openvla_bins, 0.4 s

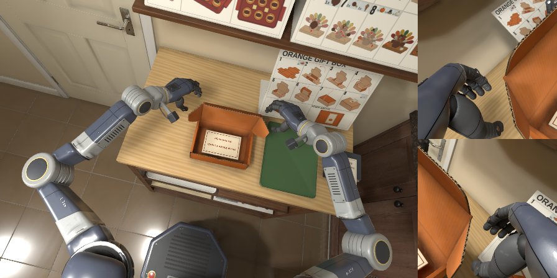R 227 -71 877, -37 10 92, -24 -97 1, 53, tips 15 13 124, 21 81 126, 4 81 126, -12 82 122, -27 83 109. L -62 -137 873, 27 24 93, -64 77 -2, 53, tips 15 -13 125, 21 -81 125, 4 -81 125, -13 -81 122, -28 -84 109. Base. Camera 1876, 9 -35 -93

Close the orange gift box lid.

110 129 126 124 126 126 140 128 128 128 128 128 128 128 128 128 128 128 128 128 128 128 142 138 126 125 128 126 141 128 128 128 128 128 128 128 128 128 128 128 128 128 128 128 128 128 128
